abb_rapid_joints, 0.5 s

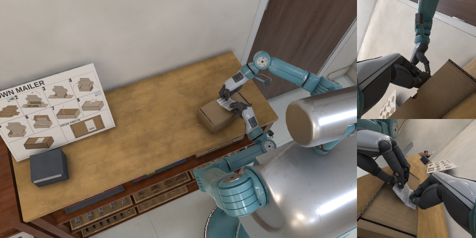R joints 65 24 -57 80 93 -66 -52, 524 -24 877, 0 21 -98, -1 98 21, 0, tips 13 42 122, 23 46 124, 4 49 125. L joints 38 2 -89 91 107 99 -96, 464 -30 884, 89 20 -42, -42 -1 -91, 0, tips 15 -42 124, 21 -53 125, 5 -52 126. Torso joints 266. Base. Camera -52 506 1964, 45 -23 -87, -41 -91 3
T_ROB_R: MoveAbsJ [65.2,24.0,-57.1,79.7,93.0,-66.0,-52.1], vmax, fine, tool0;
T_ROB_R: g_MoveTo 0.0;
T_ROB_R: Set_thumb [12.9,42.4,122.3];
T_ROB_R: Set_index [22.6,46.3,124.2];
T_ROB_R: Set_middle [4.5,49.1,124.8];
T_ROB_L: MoveAbsJ [38.4,2.2,-89.3,91.2,106.9,98.5,-96.0], vmax, fine, tool0;
T_ROB_L: g_MoveTo 0.0;
T_ROB_L: Set_thumb [15.4,-42.0,124.0];
T_ROB_L: Set_index [20.7,-53.1,124.5];
T_ROB_L: Set_middle [4.5,-52.3,125.6];
Set_torso [265.8];
Set_base [0.0,0.0,0.0];

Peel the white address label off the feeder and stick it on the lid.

T_ROB_R: MoveAbsJ [61.8,26.9,-57.5,85.9,91.4,-64.2,-49.9], vmax, fine, tool0;
T_ROB_R: Set_thumb [19.3,78.0,102.1];
T_ROB_R: Set_index [19.3,26.5,111.4];
T_ROB_R: Set_middle [5.5,36.1,116.8];
T_ROB_L: MoveAbsJ [38.4,2.1,-89.3,91.3,106.9,98.6,-96.1], vmax, fine, tool0;
T_ROB_L: Set_thumb [16.4,-53.4,119.2];
T_ROB_L: Set_index [20.2,-46.0,121.6];
T_ROB_L: Set_middle [4.7,-47.2,123.2];
Set_base [0.0,0.1,0.0];
